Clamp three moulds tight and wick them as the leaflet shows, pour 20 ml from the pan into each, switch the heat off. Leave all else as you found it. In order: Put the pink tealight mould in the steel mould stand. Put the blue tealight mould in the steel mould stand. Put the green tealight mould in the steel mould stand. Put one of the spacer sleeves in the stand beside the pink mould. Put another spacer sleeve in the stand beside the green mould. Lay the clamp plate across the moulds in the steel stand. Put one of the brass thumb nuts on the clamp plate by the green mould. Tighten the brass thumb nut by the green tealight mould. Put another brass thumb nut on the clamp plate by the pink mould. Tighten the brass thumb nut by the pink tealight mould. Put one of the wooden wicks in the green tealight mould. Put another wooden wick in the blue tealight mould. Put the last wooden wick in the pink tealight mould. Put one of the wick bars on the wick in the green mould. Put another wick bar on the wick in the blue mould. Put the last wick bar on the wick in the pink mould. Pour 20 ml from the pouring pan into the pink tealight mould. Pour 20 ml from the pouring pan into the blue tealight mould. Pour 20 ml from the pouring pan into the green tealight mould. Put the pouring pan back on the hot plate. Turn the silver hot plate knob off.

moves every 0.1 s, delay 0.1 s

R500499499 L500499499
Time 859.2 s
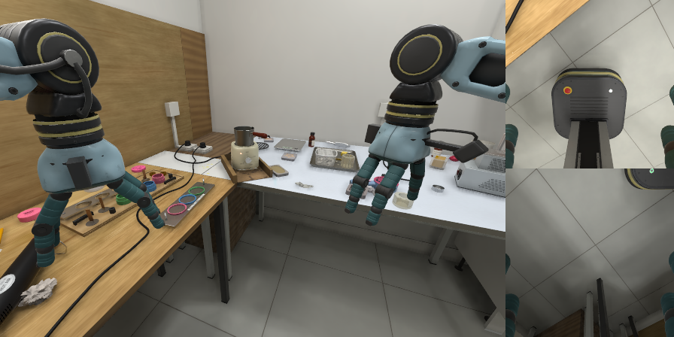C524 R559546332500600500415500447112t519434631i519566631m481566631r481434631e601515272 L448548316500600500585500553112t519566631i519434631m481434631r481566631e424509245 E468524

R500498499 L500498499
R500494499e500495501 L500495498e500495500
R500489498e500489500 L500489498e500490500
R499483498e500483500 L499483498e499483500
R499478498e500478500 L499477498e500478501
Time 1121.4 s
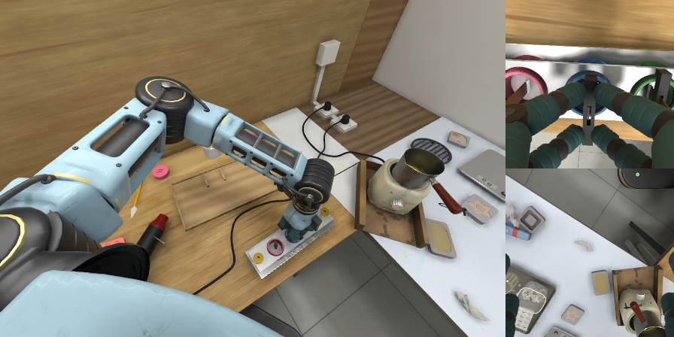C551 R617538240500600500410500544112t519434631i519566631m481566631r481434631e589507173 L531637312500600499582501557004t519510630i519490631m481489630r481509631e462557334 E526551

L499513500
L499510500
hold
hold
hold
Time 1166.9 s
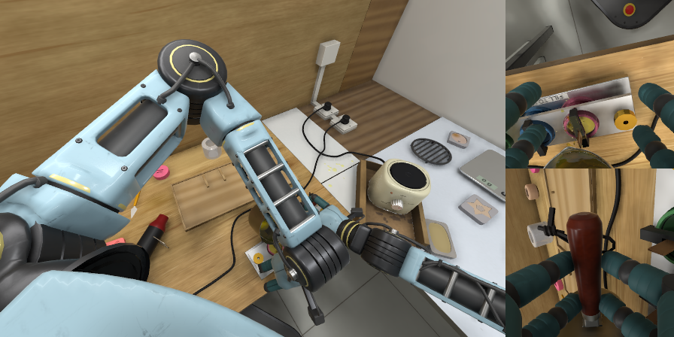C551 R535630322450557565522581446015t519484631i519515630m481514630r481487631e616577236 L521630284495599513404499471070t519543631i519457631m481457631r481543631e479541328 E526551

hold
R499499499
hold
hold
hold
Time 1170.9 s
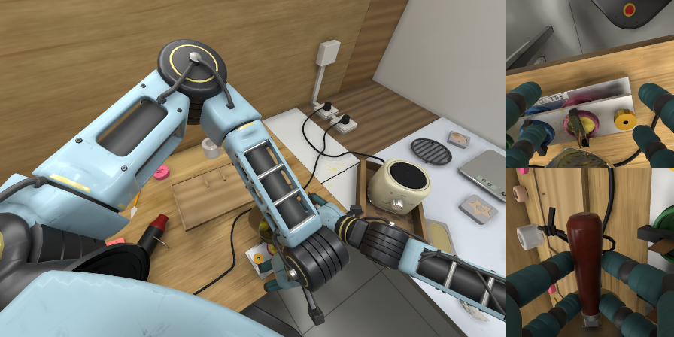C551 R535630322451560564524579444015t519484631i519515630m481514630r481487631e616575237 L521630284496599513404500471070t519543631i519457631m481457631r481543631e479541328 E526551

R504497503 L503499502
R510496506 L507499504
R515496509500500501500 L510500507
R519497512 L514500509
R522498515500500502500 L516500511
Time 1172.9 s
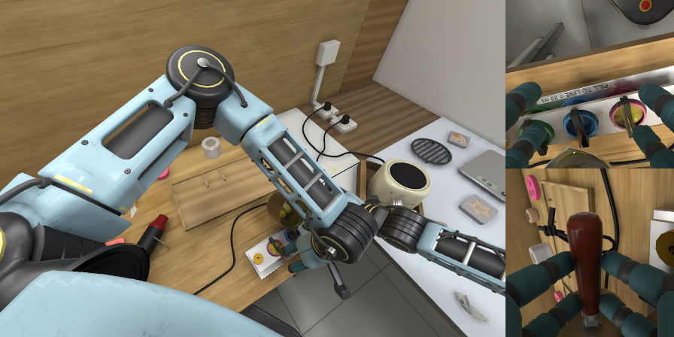C551 R549630331450556566520581445015t519484631i519515630m481514630r481487631e617566239 L534629292495599513404499471070t519543631i519457631m481457631r481543631e481542327 E526551

R499499498502500502500
R499499498503500503500
R499499498503500503500
R499500498503500503500
R499499499503500502500
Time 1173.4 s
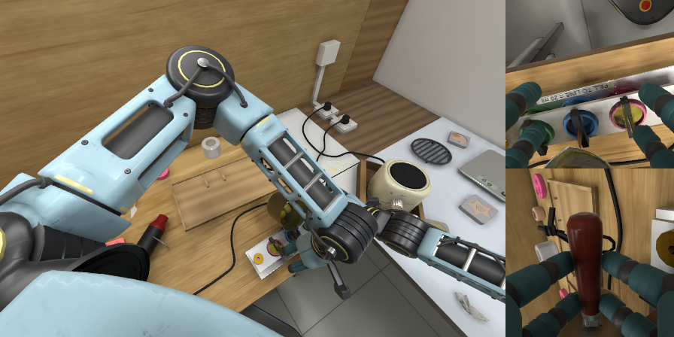C551 R549630331448552568517584448015t519484631i519515630m481514630r481487631e618569237 L534629292495599513404499471070t519543631i519457631m481457631r481543631e481542327 E526551

R499499499503500502500
R499499499502500502500
Rt500526487i500461471m500462473
hold
hold
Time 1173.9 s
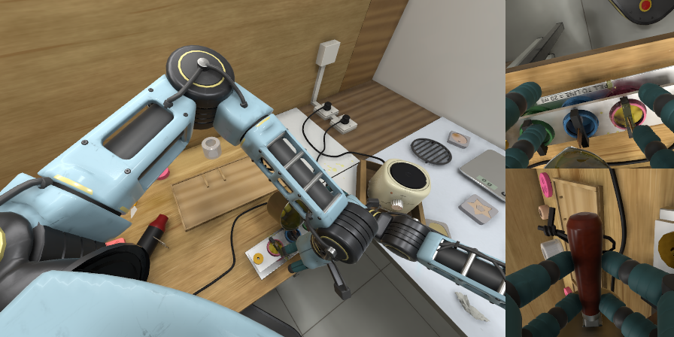C551 R549630331447549569516586451015t518484631i519516630m481514630r481487631e618571235 L534629292495599513404499471070t519543631i519457631m481457631r481543631e481542327 E526551

R499499498501500501500
hold
hold
R498499499501500502500
hold
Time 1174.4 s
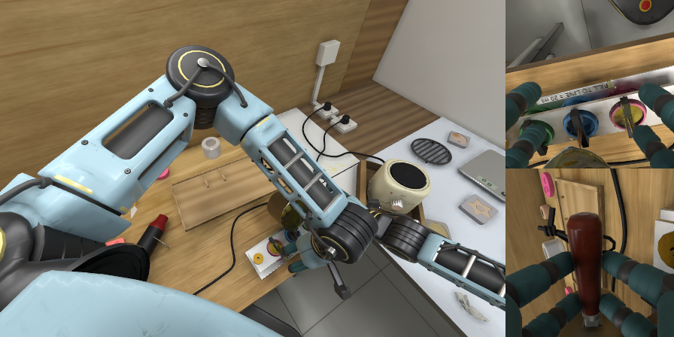C551 R549630330447548570515587452015t518484631i519516630m481514630r481487631e618572235 L534629292495599513404499471070t519543631i519457631m481457631r481543631e481542327 E526551

R499499499
hold
R499498499
hold
hold
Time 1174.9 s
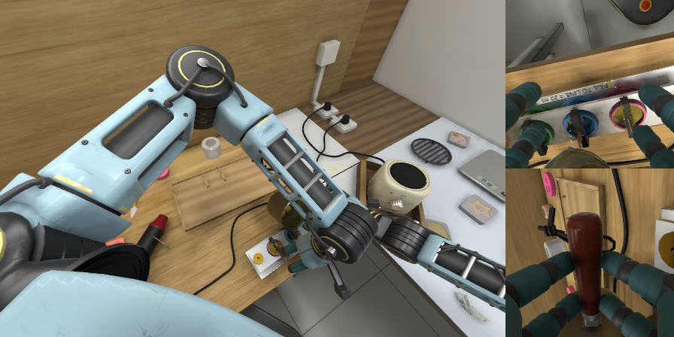C551 R549630330446547570514587453015t518484631i519516630m481514630r481487631e618572234 L534629292495599513404499471070t519543631i519457631m481457631r481543631e481542327 E526551

hold
R499499499501500501500
hold
hold
R499499499501500501500
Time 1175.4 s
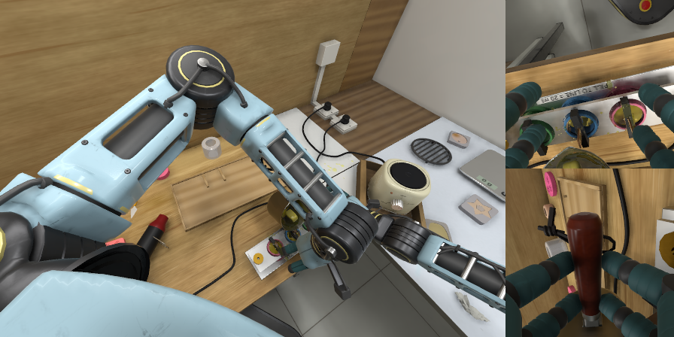C551 R549630330446546570514587453015t518484631i519516630m481514630r481487631e618572234 L534629292495599513404499471070t519543631i519457631m481457631r481543631e481542327 E526551

hold
R499499498501500501500
hold
hold
R498499499
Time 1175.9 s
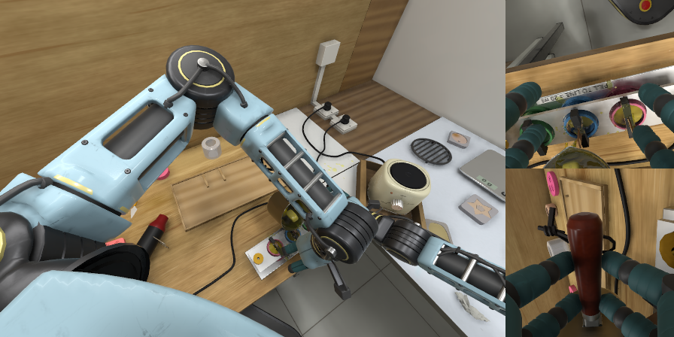C551 R549630330446545571514588455015t518484631i519516630m481514630r481487631e618573233 L534629292495599513404499471070t519543631i519457631m481457631r481543631e481542327 E526551

hold
hold
hold
hold
R499499499501501501500
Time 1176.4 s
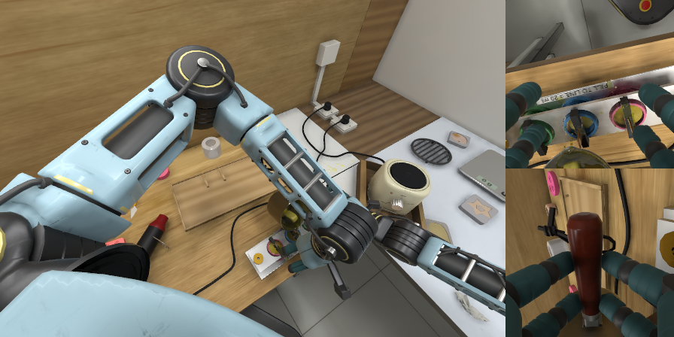C551 R549630330446545571514588455015t518484631i519516630m481514630r481487631e618573233 L534629292495599513404499471070t519543631i519457631m481457631r481543631e481542327 E526551

hold
R499499499501500502500
R499499499
R499499499501500501500
hold
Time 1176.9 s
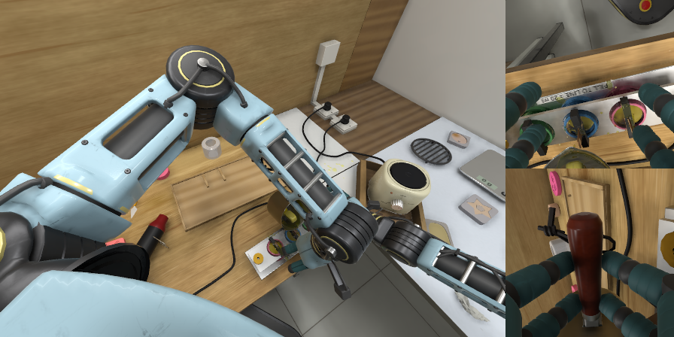C551 R549630330445543572512589456015t518484631i519516630m481514630r481487631e617574232 L534629292495599513404499471070t519543631i519457631m481457631r481543631e481542327 E526551

hold
hold
hold
R499499499501500501500
hold
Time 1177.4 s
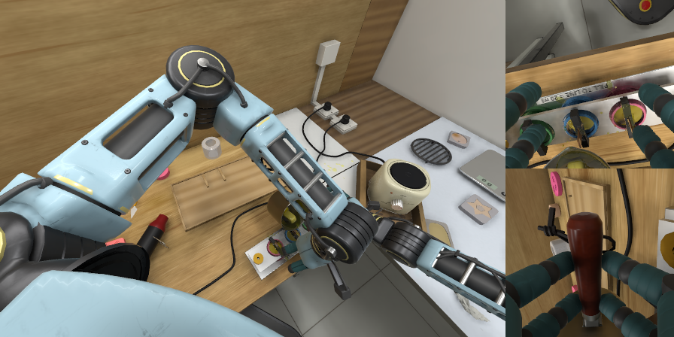C551 R549630330446543572512589456015t518484631i519516630m481514630r481487631e617575232 L534629292495599513404499471070t519543631i519457631m481457631r481543631e481542327 E526551

hold
R499499499501500501500
hold
R499499499501500502500
hold
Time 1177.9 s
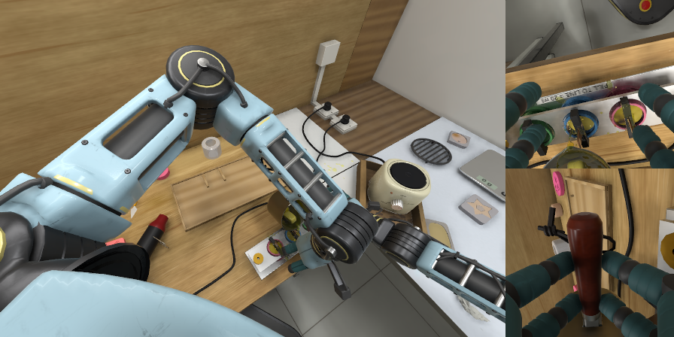C551 R549630330445541573512590458015t518484631i519516630m481514630r481487631e617576231 L534629292495599513404499471070t519543631i519457631m481457631r481543631e481542327 E526551

hold
hold
hold
R499499499501500501500
hold
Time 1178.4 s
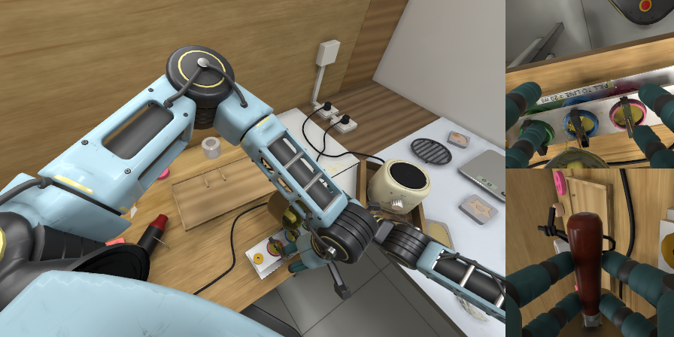C551 R549630330445540573511590458015t518484631i519516630m481514630r481487631e617576231 L534629292495599513404499471070t519543631i519457631m481457631r481543631e481542327 E526551

R499499498501500501500
R499499499501500501500
R498499499501500501500
R499499499501500501500
hold
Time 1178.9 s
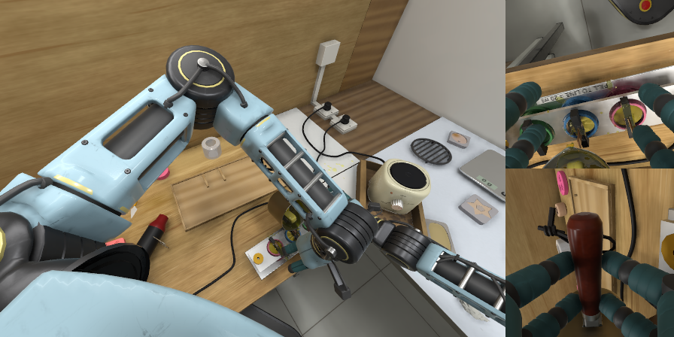C551 R549630330445539574510591460015t518484631i519516630m481514630r481487631e617577230 L534629292495599513404499471070t519543631i519457631m481457631r481543631e481542327 E526551

hold
hold
R498499499
hold
R497499500497500498500
